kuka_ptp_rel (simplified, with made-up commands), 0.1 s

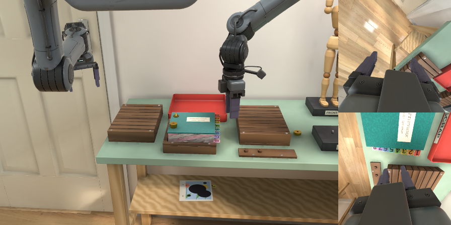R joints 70 47 -124 119 -50 -34 48, 263 -232 112, 0 0 -100, 97 26 0, 35. L joints -2 3 8 103 16 -102 7, 410 333 147, 0 0 -100, 50 -87 0, 94. Torso joints 532. Base. Camera -773 -166 599, 90 13 -43, 12 -99 -4

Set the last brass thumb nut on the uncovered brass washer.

R: PTP_REL {A1 -1.10, A2 4.35, A3 1.83, A4 -1.18, A5 0.27, A6 1.02, A7 -13.53}
L: PTP_REL {A1 -0.05, A2 0.03, A3 -0.01, A4 0.14, A5 0.01, A6 -0.11, A7 0.01}
